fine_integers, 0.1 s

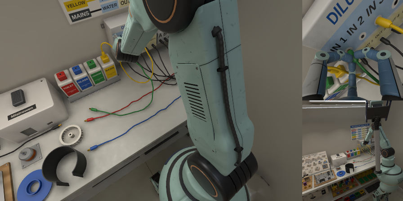R 634 -29 220, 83 -21 -52, -56 -27 -78, 9, tips 0 -8 129, 13 4 134, -14 7 134. Base. Head -32 58. Camera 27 173 695, 45 -28 -85, -53 -85 0
63438,-2943,22015,-18412,15669,-12101,920,0,-806,12873,1331,448,13411,-1409,694,13357,0,0,0,-5568,10114

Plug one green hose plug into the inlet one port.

63971,-2975,22114,-18395,15639,-12121,48,0,-817,12983,121,127,12706,-409,294,12757,20,2,0,-5564,10108
